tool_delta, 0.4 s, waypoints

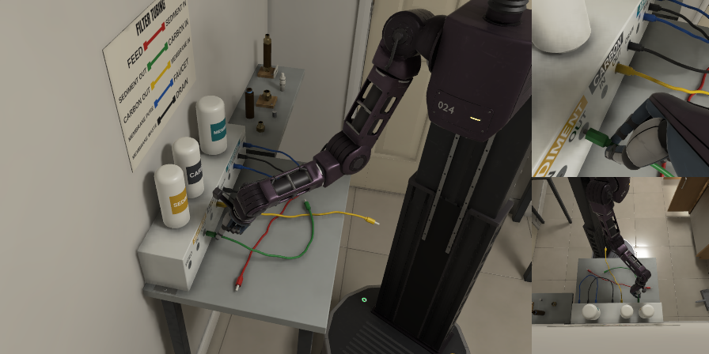R -120 954 843, -57 78 -25, 21 43 88, 0, tips 13 30 105, 14 45 106, 5 36 60, -8 34 53, -18 33 48. Base. Camera 1851, 0 67 75, 100 0 0

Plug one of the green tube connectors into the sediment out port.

R514497504500500500500t502522490i504479489m500500496r500500497l501500497 B500500500
